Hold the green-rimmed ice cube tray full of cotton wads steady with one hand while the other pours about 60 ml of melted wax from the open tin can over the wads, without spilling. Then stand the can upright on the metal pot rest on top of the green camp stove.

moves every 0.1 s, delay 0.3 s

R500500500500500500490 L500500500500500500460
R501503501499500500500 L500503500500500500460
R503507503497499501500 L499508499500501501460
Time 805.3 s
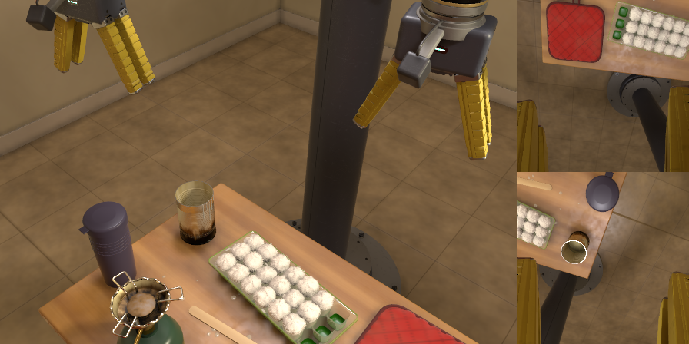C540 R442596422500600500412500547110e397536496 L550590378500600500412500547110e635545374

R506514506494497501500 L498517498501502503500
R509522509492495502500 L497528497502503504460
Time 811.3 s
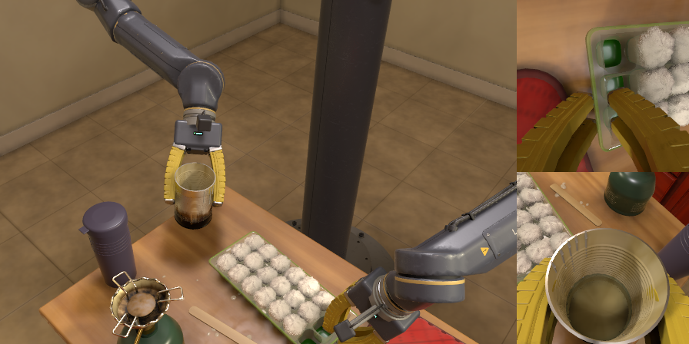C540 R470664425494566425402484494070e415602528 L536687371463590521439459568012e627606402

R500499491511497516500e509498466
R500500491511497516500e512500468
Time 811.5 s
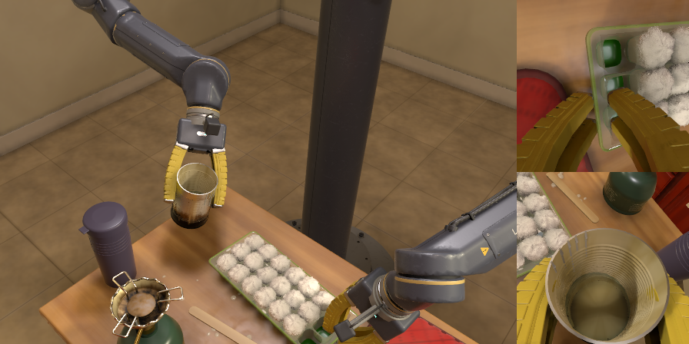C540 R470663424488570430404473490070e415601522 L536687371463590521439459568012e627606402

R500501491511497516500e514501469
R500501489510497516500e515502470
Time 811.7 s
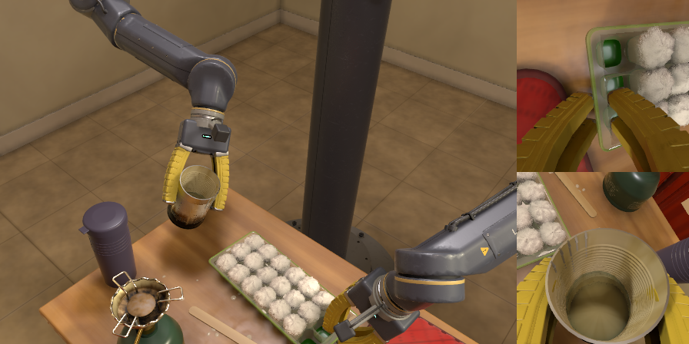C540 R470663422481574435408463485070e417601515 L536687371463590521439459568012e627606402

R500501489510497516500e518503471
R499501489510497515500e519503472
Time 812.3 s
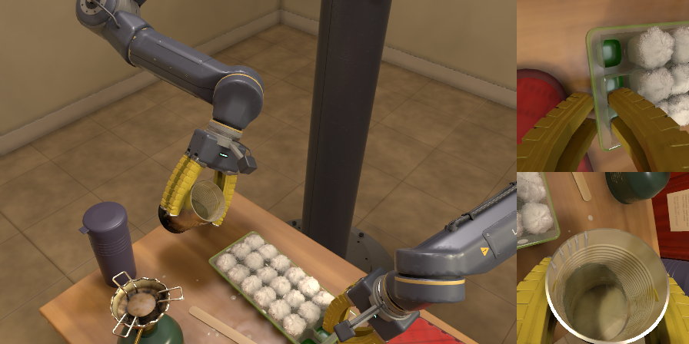C540 R470664415459576450427440468070e427602497 L536687371463590521439459568012e627606402

hold
hold
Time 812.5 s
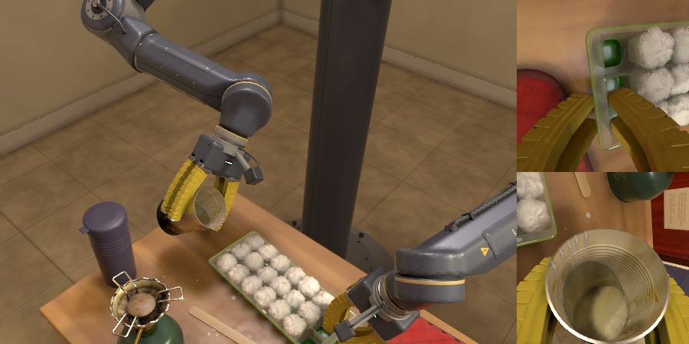C540 R470664414454576453432436464070e430603493 L536687371463590521439459568012e627606402

hold
hold
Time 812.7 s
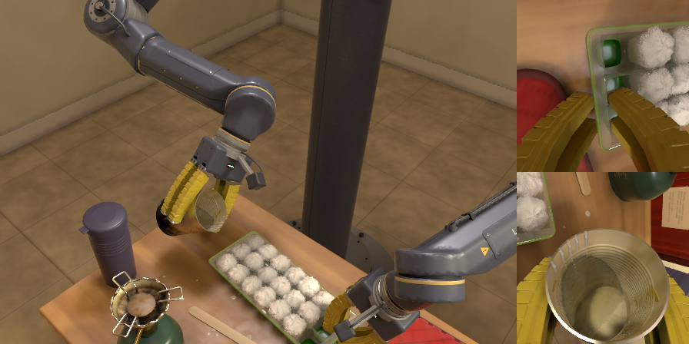C540 R470665413453576454433436462070e431603492 L536687371463590521439459568012e627606402

hold
hold
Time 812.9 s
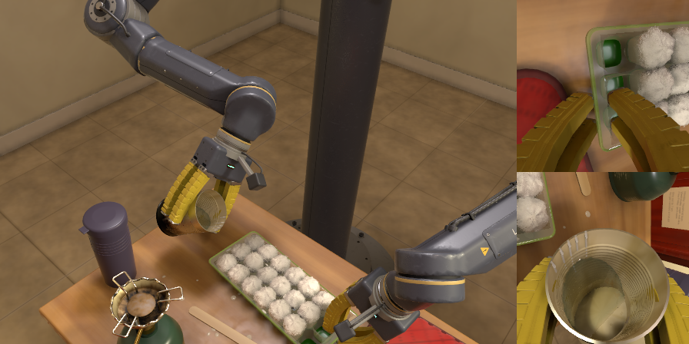C540 R470665413453576454433436463070e431603492 L536687371463590521439459568012e627606402

hold
hold
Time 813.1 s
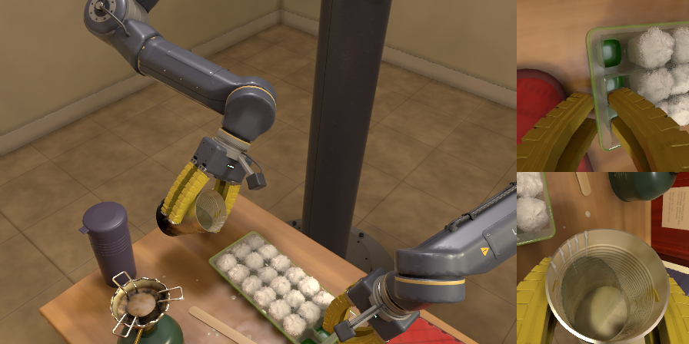C540 R470665413453576454433436463070e431603492 L536687371463590521439459568012e627606402

R500500500500500501500
hold
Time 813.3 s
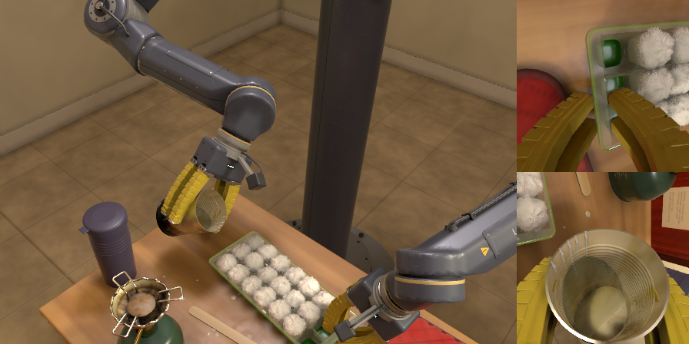C540 R470665413453576454433436463070e431603492 L536687371463590521439459568012e627606402

hold
hold
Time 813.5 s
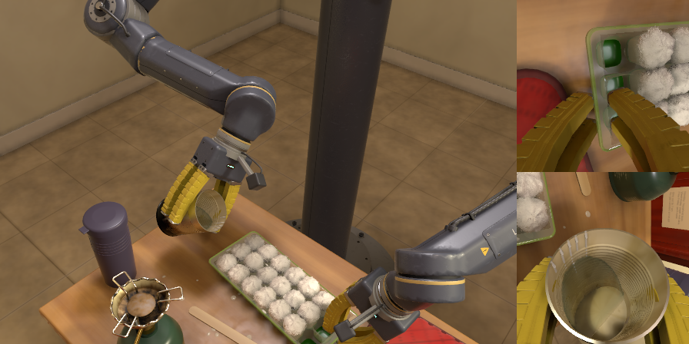C540 R470665413453575454433436463070e431603492 L536687371463590521439459568012e627606402

hold
hold
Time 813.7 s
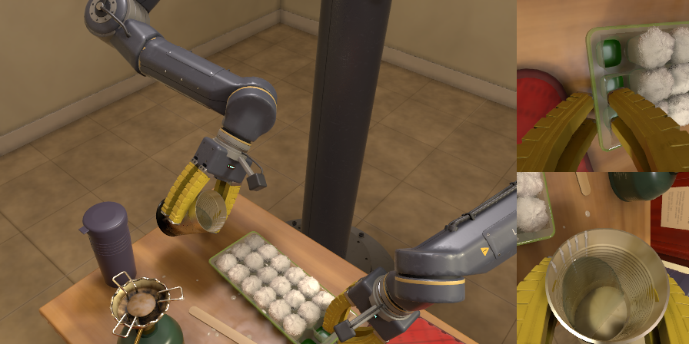C540 R470665413453575454434435463070e431603492 L536687371463590521439459568012e627606402

hold
hold
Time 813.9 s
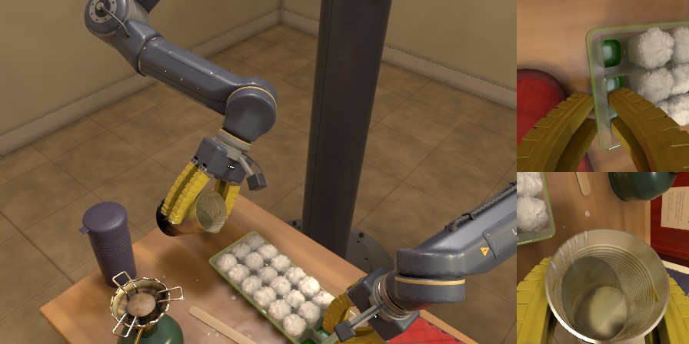C540 R470665413453575454434435463070e431603492 L536687371463590521439459568012e627606402

R500502500503500506500
R500504500506500512500
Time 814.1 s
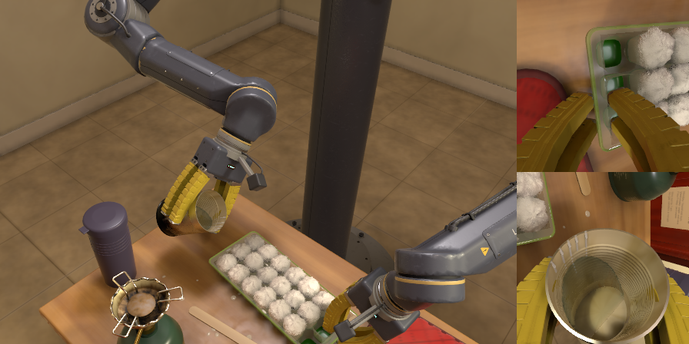C540 R470665413453575454434435463070e431603492 L536687371463590521439459568012e627606402

R501504500507500513500
R501503500506500510500
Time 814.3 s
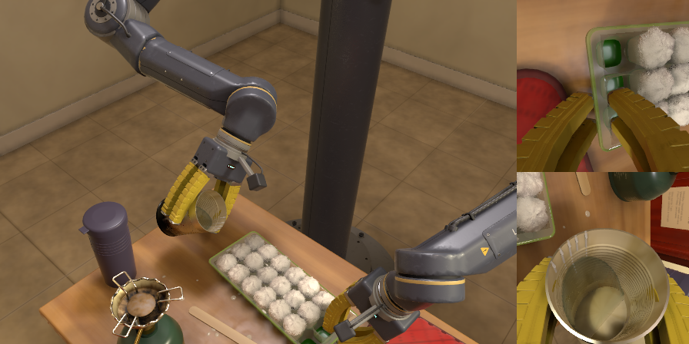C540 R470665413450574455436434461070e432603491 L536687371463590521439459568012e627606402

R501502500504500507500e511503493
R501501499
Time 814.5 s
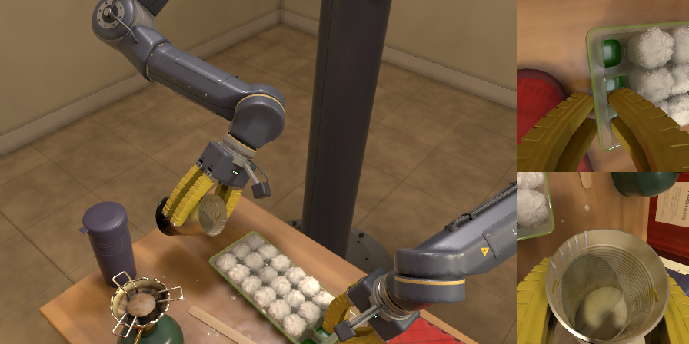C540 R470666413443571459443430458070e437606489 L536687371463590521439459568012e627606402

R505500494501500502500
R510499489501501502500
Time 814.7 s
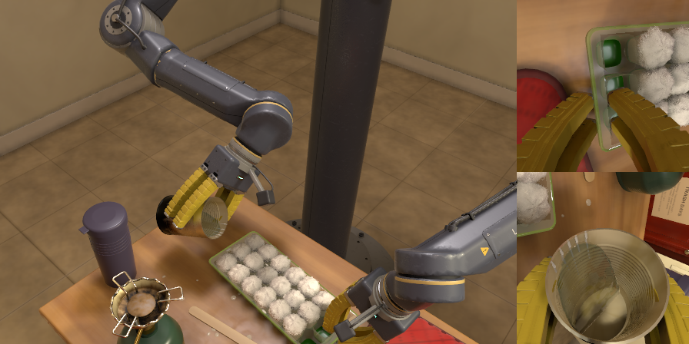C540 R470667413439569461447428455070e439607488 L536687371463590521439459568012e627606402

R514499485501501502500
R516499483501500502500
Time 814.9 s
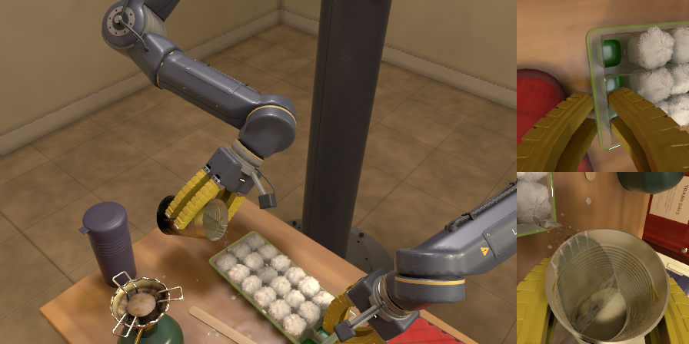C540 R471667412438569462448428455070e441607486 L536687371463590521439459568012e627606402

R517499481e520498481
R519499479500499501500e521496480
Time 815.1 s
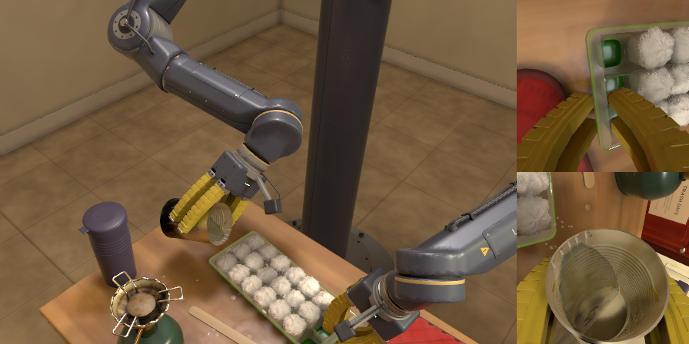C540 R474667409437568463448427455070e445608483 L536687371463590521439459568012e627606402

R521499477e523496480
R521499477e525496480
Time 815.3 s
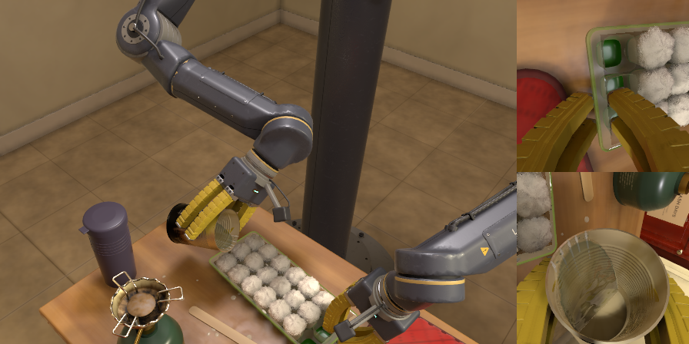C540 R477667405436568463449427454070e450608479 L536687371463590521439459568012e627606402

R521499477501500500500e526495480
R521499478501500501500e526495481
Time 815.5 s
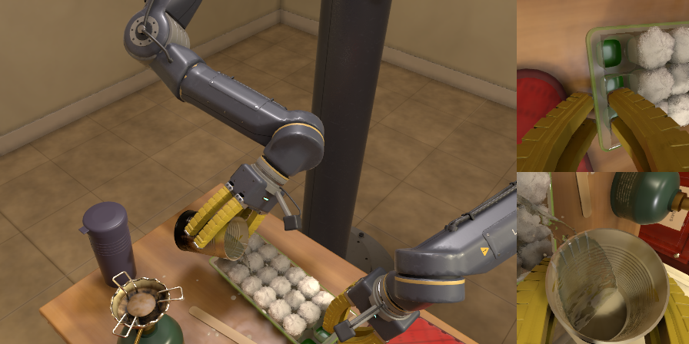C540 R482666400436567463450427454070e455607475 L536687371463590521439459568012e627606402

R521499479e526494482
R520499481
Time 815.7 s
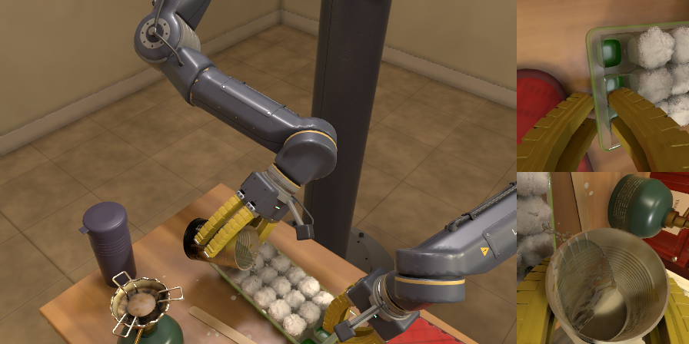C540 R486666395435567464450427454070e461606470 L536687371463590521439459568012e627606402

R520499484
R520499488500500501500
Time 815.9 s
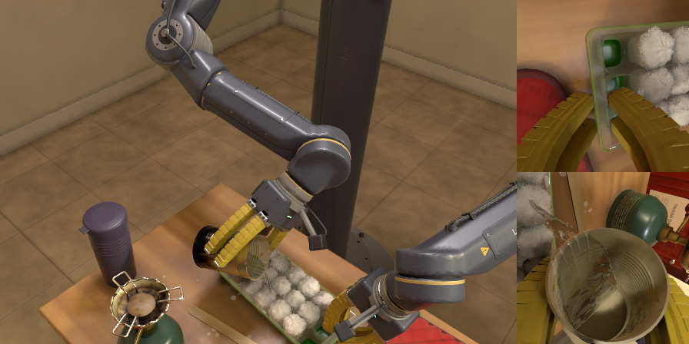C540 R491666390435567464451427453070e467605466 L536687371463590521439459568012e627606402

R517499495
R513498503
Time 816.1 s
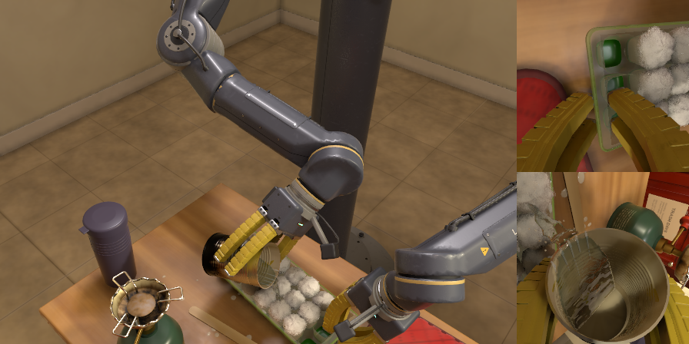C540 R495666386435567464451427453070e472604463 L536687371463590521439459568012e627606402

R505499512500499500500
R497500518501499501500
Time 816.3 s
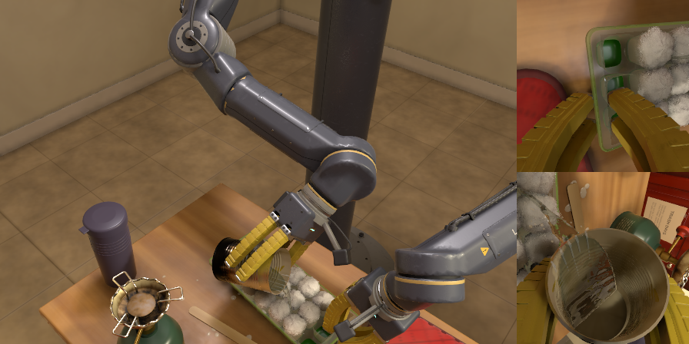C540 R499666385434566464451426453070e477604462 L536687371463590521439459568012e627606402

R489500521e483508512
R486499521e481507514
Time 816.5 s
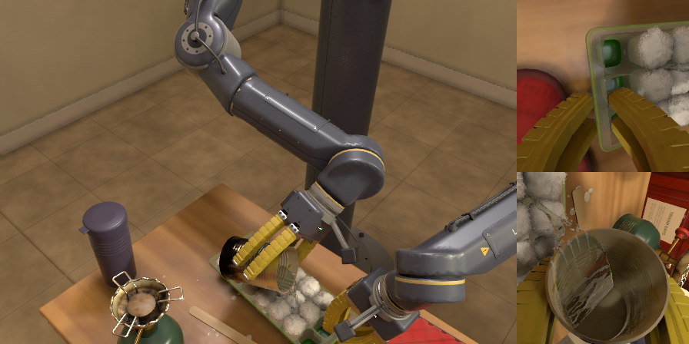C540 R501666387434566464451426453070e477605464 L536687371463590521439459568012e627606402

R483500521501501501500e480508516
R481500522e480508518
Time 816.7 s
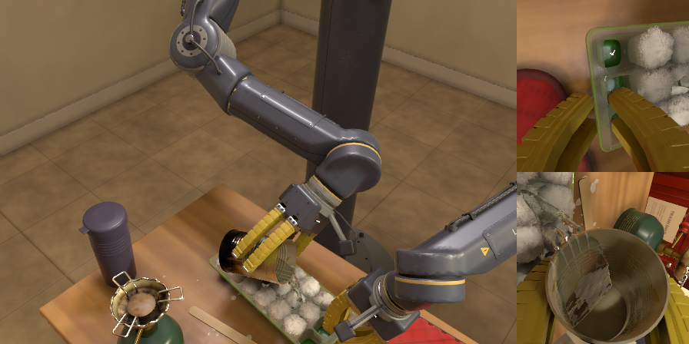C540 R498666392434566464452426452070e473607467 L536687371463590521439459568012e627606402

R479500523e478508519
R478500523500500502500e478507520
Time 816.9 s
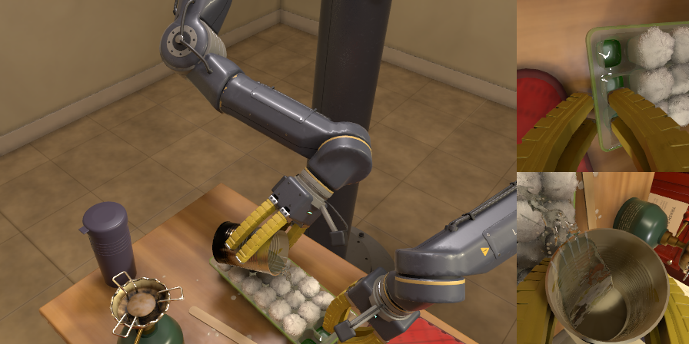C540 R495666396434566464452426452070e468609470 L536687371463590521439459568012e627606402

R479500522e479506520
R480500522e481506519
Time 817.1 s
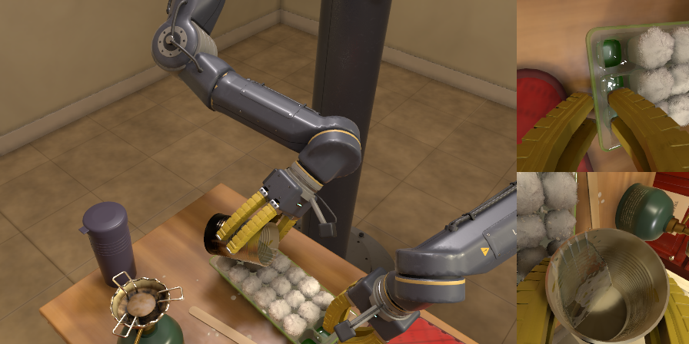C540 R490665401434566465453426452070e463610474 L536687371463590521439459568012e627606402

R482499522501501501500e483505519
R484499521
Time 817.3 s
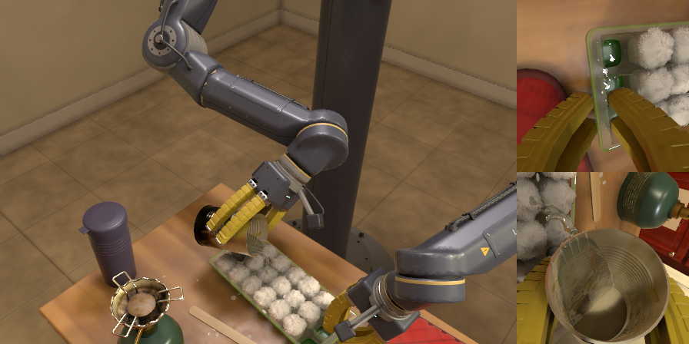C540 R486665406433565464454426452070e458612479 L536687371463590521439459568012e627606402

R489500520501500502500
R494500520
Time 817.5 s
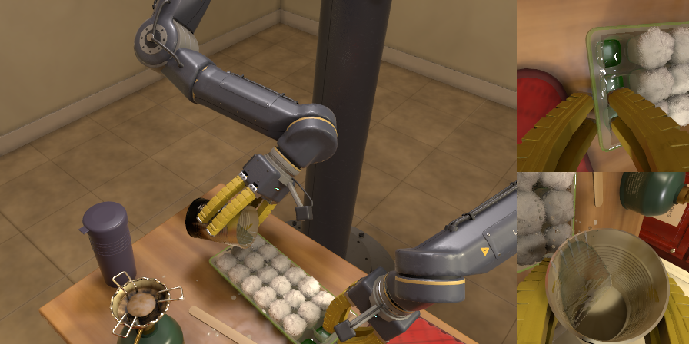C540 R482665411433565465454426452070e454613483 L536687371463590521439459568012e627606402

R502499514
R509499505501501501500
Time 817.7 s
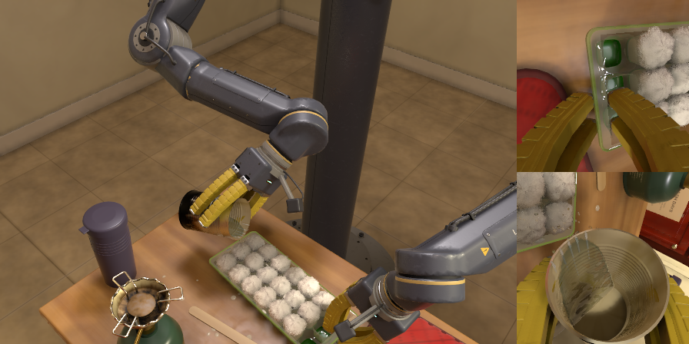C540 R479665416432564465454426451070e451614487 L536687371463590521439459568012e627606402

R516500497
R520500491500500501500e520504490
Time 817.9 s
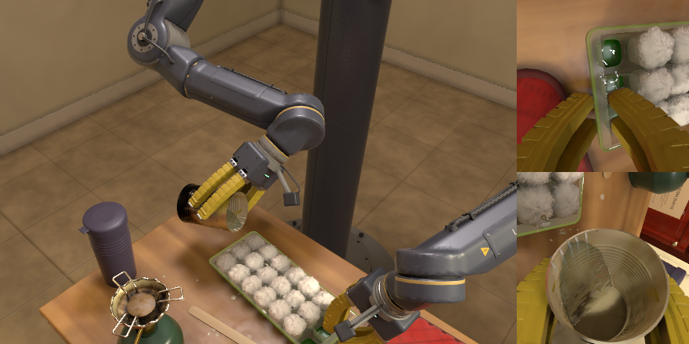C540 R479665419432564465455425451070e450616490 L536687371463590521439459568012e627606402

R521499486500500501500e521500484
R520499481
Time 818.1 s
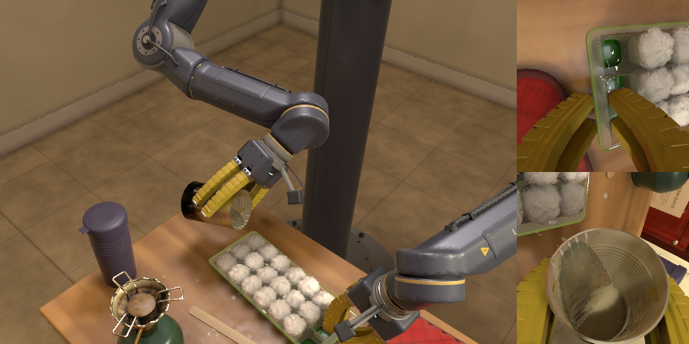C540 R482665419431564466455426451070e455618490 L536687371463590521439459568012e627606402

R520499479501500501500
R521499478
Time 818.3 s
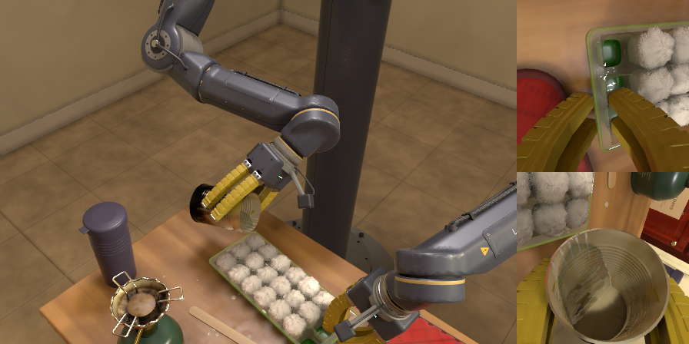C540 R487665416430563466456425451070e459618487 L536687371463590521439459568012e627606402

R521499477
R520499477500499500500e521488476
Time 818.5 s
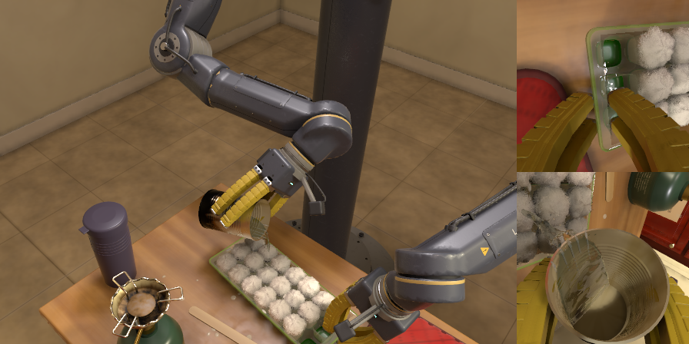C540 R491665411430563467456425450070e465617482 L536687371463590521439459568012e627606402

R521499477500499501500e522487476
R520499478e523489479
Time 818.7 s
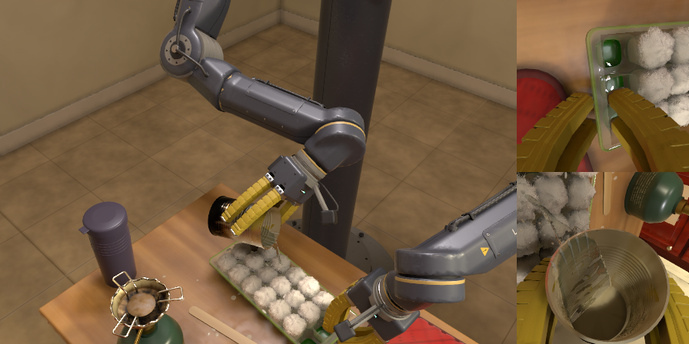C540 R496665406429563467456425450070e470616478 L536687371463590521439459568012e627606402

R518498480e522489482
R517499482501499500500e520489484
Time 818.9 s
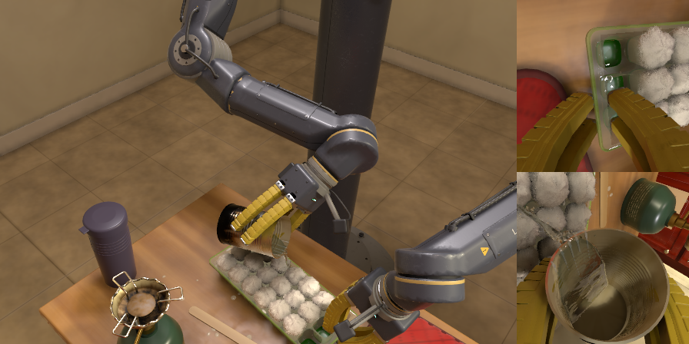C540 R500665401429562467457425450070e475613472 L536687371463590521439459568012e627606402

R515500485e520490486
R511499488500500500500e515492489
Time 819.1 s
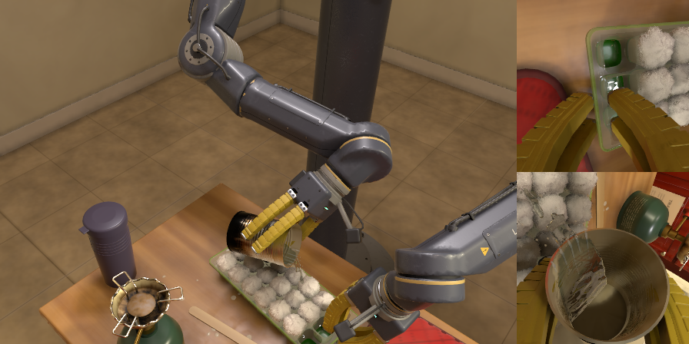C540 R504664396429562467458424450070e480611468 L536687371463590521439459568012e627606402

R504501494498500496500
R499504499496500492500
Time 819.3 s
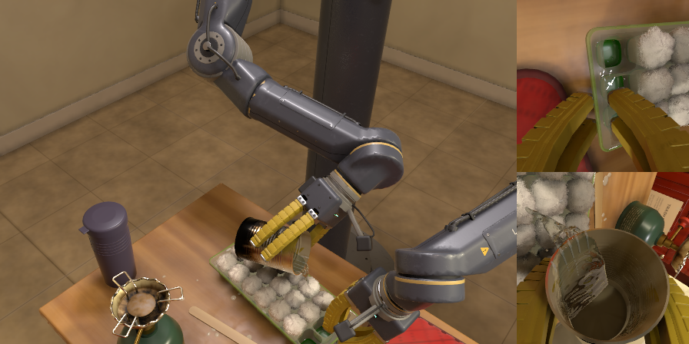C540 R508664393428562467458425449070e485608465 L536687371463590521439459568012e627606402

R494505502494500489500
R493504503493500486500
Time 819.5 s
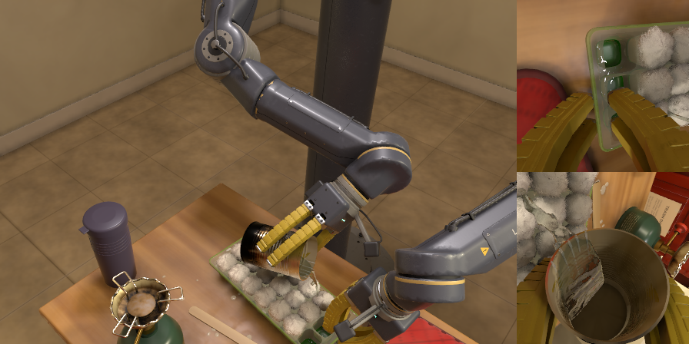C540 R509665391430563467457425450070e486607464 L536687371463590521439459568012e627606402

R491500503492500485500
R492497503492500486500
